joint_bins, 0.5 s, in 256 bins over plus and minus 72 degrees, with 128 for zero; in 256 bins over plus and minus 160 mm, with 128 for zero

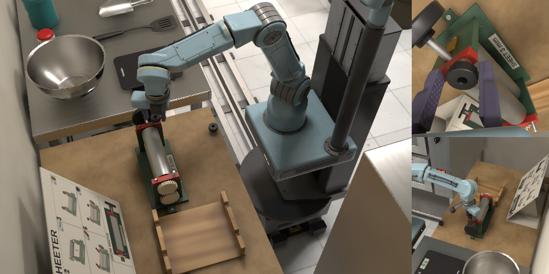R joints -31 21 -25 84 -19 93 -87, 541 115 153, 0 0 -100, -91 42 0, 41. Torso joints 349. Camera 659 1011 1197, -17 -59 -79, -95 30 -2

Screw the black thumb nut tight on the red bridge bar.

144 126 147 129 122 126 35 143 128
